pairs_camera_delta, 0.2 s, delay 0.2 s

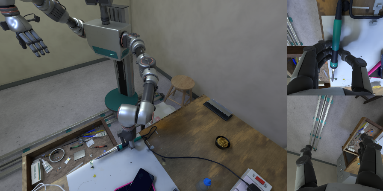R -550 -232 641, -1 72 69, 89 32 -32, 126, tips 0 -75 145, 23 74 147, 0 74 147, -23 74 147. L -79 248 682, -7 74 67, 49 61 -63, 13, tips 0 16 144, 23 -15 147, 0 -15 147, -23 -16 147. Base. Camera 1437, 1 -72 -69

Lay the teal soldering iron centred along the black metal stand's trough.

R: position x=+0 y=+0 z=+0 | L: position x=+17 y=-40 z=-47 rotation rx=-0.1 ry=-0.3 rz=-0.1 grip=-13 thumb thumb_x=+0 thumb_y=-23 thumb_z=-11 index index_x=+0 index_y=+13 index_z=-5 middle middle_x=+0 middle_y=+14 middle_z=-5 ring ring_x=+0 ring_y=+14 ring_z=-5 | base forward=+0 left=+0 turn_left=+0.0
